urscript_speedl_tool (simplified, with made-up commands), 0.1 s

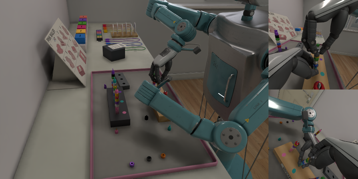R 121 411 725, 0 100 0, -91 0 -42, 4, tips 12 38 123, 23 54 124, 6 60 126. L 119 482 724, 61 67 42, 57 0 -82, 5, tips 14 -38 124, 24 -57 125, 8 -60 126. Base. Camera 547, 1 54 84, 100 -3 0

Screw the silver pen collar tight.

right: speedl(in_tool([0.000, 0.000, 0.000, 0.00, 0.00, -0.60]), a=5)
right: rq_move(255)
right: set_thumb([-0.054, -0.076, 0.025])
right: set_index([0.012, 0.027, 0.011])
right: set_middle([0.009, 0.059, 0.029])
left: speedl(in_tool([0.000, 0.000, 0.000, 0.00, 0.00, 0.00]), a=5)
left: rq_move(255)
left: set_thumb([0.007, -0.021, -0.015])
left: set_index([-0.006, 0.013, -0.007])
left: set_middle([-0.005, 0.013, -0.013])
set_base([0.000, 0.000, 0.00])
